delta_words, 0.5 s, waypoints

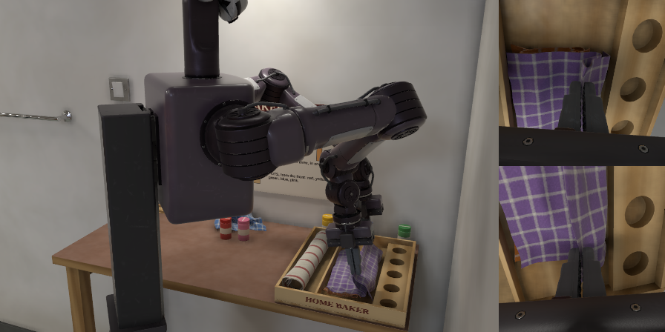R 270 596 1102, 20 98 -8, 91 -21 -35, 2. L 342 594 1290, 19 98 -8, 91 -21 -35, 2. Base. Camera 672, 0 28 96, 100 0 0

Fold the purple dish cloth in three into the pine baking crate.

R left 18 down 19 away 8 tipnear 2 tipright 6 open 1 L left 19 down 20 away 7 tipnear 2 tipright 6 open 1 B500500500
